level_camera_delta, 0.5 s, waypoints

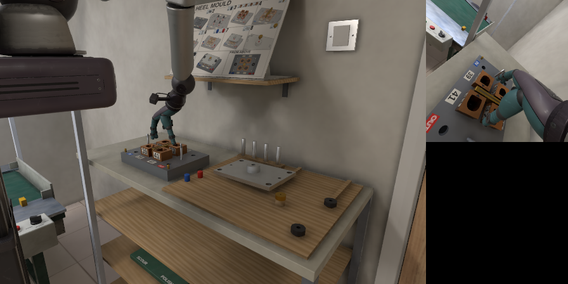R -185 279 965, 3 100 4, -74 -1 67, 96, tips 16 -10 124, 24 102 125, 6 104 126, -10 40 66, -22 39 60. Base. Camera 380, 0 29 96, 100 1 0

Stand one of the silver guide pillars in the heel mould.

R589477461503524504455t499525501i500474500m500476500r500499500l501500500 B500500500
